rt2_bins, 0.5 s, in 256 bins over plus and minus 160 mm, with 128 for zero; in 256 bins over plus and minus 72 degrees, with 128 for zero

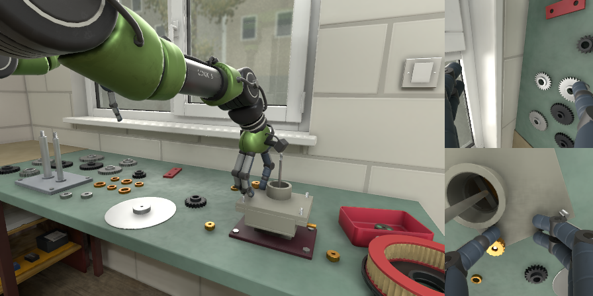R 406 -283 105, 0 0 -100, -92 39 0, 38, tips 0 -31 146, 12 24 146, -12 24 146. L 564 259 288, 69 1 -72, -72 1 -69, 126, tips 0 75 145, 12 -74 147, -12 -74 147. Base. Camera -121 -441 315, 89 41 -21, 42 -91 2

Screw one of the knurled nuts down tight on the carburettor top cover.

0 161 125 128 128 128 128 191 128 127 128 128 128 128 128 128 128 128 129 128 128 128 128 0 128 128 128 128 128 128 128 128 128 128 128 128
